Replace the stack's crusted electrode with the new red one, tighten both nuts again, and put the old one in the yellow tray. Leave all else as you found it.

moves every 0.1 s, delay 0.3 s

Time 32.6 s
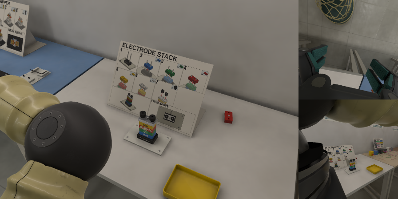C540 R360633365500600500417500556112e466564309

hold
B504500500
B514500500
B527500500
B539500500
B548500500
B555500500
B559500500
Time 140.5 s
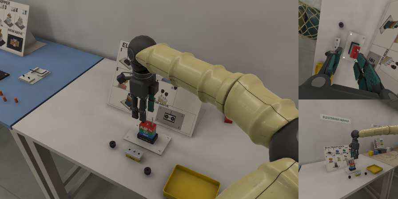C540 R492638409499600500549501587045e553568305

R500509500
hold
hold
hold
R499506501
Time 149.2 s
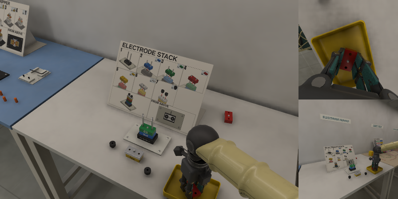C540 R530678357500600500590500544032e575588250

hold
R500493500
R500485500
R501476499
R503472500500501500500
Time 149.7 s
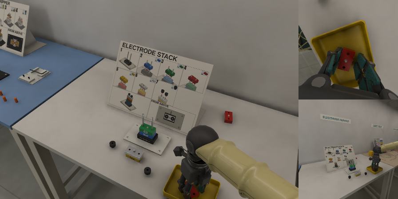C540 R530678357499600500590500544046e575588250

R514473504500503500500
R526476510500505500500e499496496
R536479523499507500500e499497507
R540482535499509500506
R539486543500510499500
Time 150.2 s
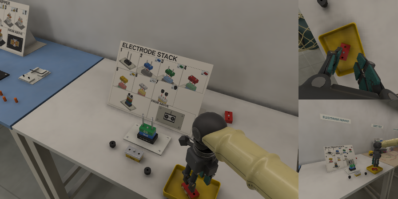C540 R535666358500600501591500541046e574584247

R537488547500511499500
R535491549500512499496
R535495551501513499500
R533497553501513499500e491502546
R532498554501513499500
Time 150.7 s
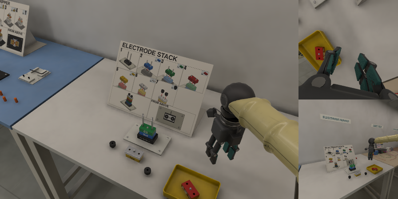C540 R556657378499600499597501524052e572581259

R530500554501514499500
R528502555501514498500
R526504556501513498500
R524508557501512499500
R520512556501510499500
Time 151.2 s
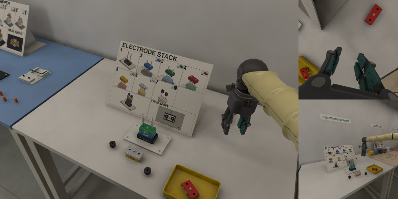C540 R575656406499600500600501498048e567582285

R514516554501509498500
R505519545501507498500
R497520534501505498500
R496518519501503498500
R496514508
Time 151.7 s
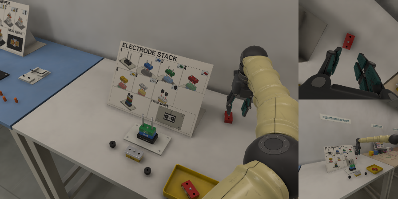C540 R586661435498600500598502479048e553591318

R497508502500501499500
hold
R499500501
hold
R500501500
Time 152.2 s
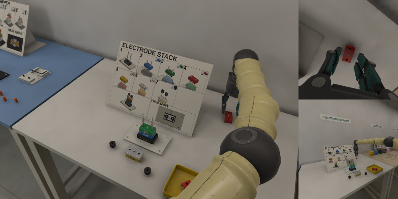C540 R584669442500600500597500475048e546599329

R500505500
R500511500
R499518501
R499522501
R500519500
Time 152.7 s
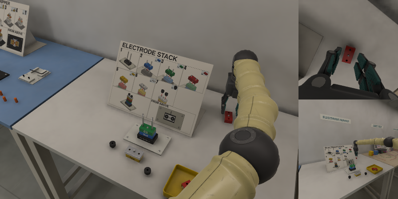C540 R584670443500600500597500475048e545599330

R500512500
hold
R499501500
R499500500500500500460
R500500500500500500460
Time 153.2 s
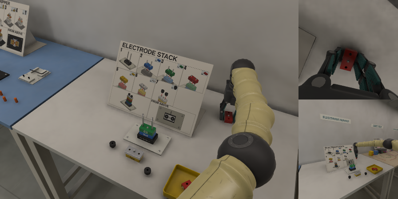C540 R585679443500600500597500475048e546604330

R500499500500500500460
R499499500500500500464
hold
hold
hold
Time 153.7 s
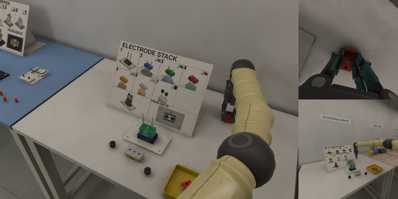C540 R584679443500600500597500475031e545604330

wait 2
R500495500
R500491500
R500486500
R499483500
R499484500
R499489500
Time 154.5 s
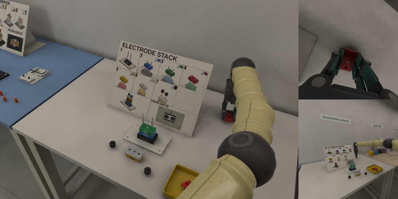C540 R584677443500600500597500475032e546604330

R500495500
hold
hold
hold
R499498494500499500500
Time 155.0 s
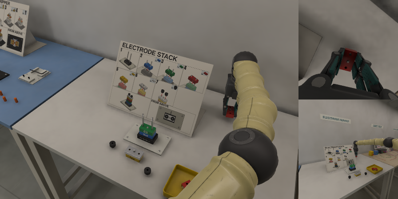C540 R584671443500600500597500475032e545600330

R500496486500497500500
R501492477501495500500
R499488469501493500500
R496484460500491501500
R492481453499488501500
R486478451499485501500
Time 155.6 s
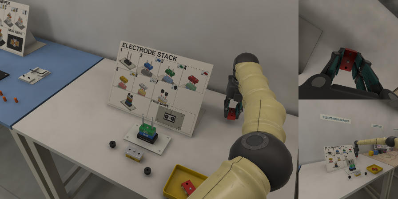C540 R584670439500600500597500478032e551597323

R479476452499483501500
R470474457499482501500
R463474462499481501500
R457475470499480501500
R452476477498479501500
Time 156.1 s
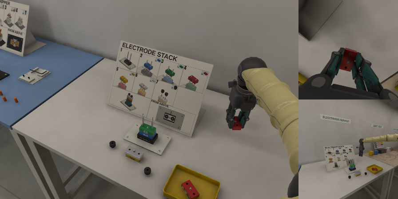C540 R578660413501600501600499503032e564585295

R448477485498479500500
R445479492499479500500
R443482498499479501500
R442485503499479501500e493493514
R442488508499480501500
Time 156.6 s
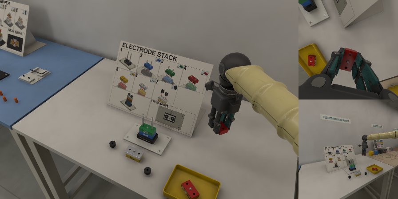C540 R555647399501600501592499539032e567576280

R442491512499481501500
R443494516500482500500
R444497520500483500500
R448501522500486501500
R454504522500488501500
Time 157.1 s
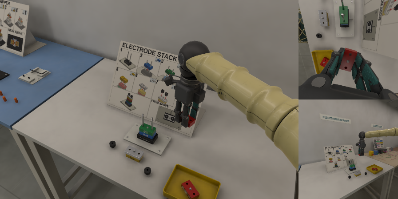C540 R524639401500600500571500570032e562571288

R464506519500491500500
R474509515501494500500
R486511509e496508512
R495511503
R500507500
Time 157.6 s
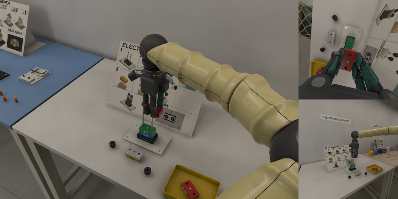C540 R498640412500600499551500586032e552569306

hold
hold
hold
hold
hold
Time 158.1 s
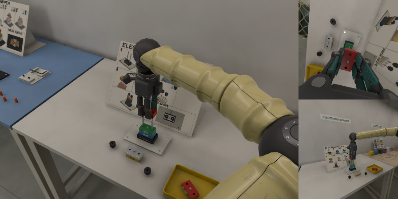C540 R495645415500600500549500587032e551571310

hold
R500500499
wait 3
R499502500
R499505500
R500507499
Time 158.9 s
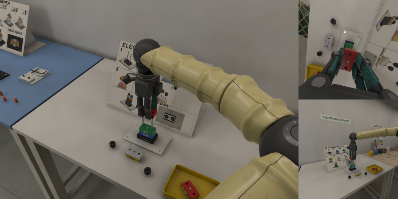C540 R495645414500600500549500587032e552571309

R500506500
R500505500
R499505500
hold
hold
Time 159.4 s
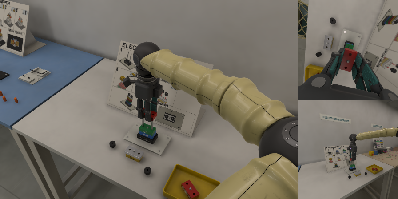C540 R495647414500600500549500587032e552572310

R500499500
hold
R500500500
R500504500
R500508500
R500513500
R499517500
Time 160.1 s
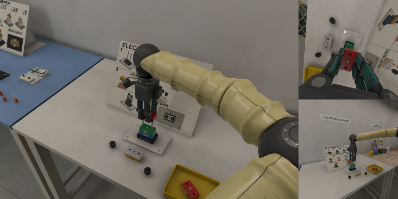C540 R495649414500600500549500587032e552573310

R500522500
R500521501
R499516500
R500512500
R500509500
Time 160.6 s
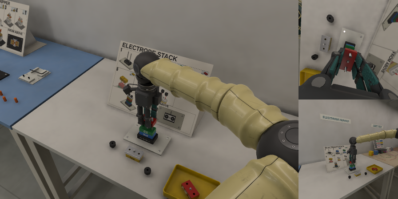C540 R495656414500600500549500587032e552576311

R500507500
hold
hold
R500502500500500500514
hold
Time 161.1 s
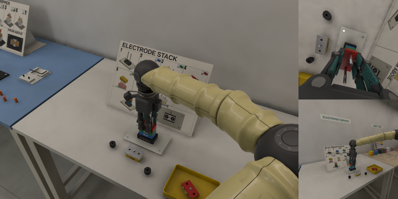C540 R495663414500600500549500587032e553579312

hold
R499500500
hold
hold
hold
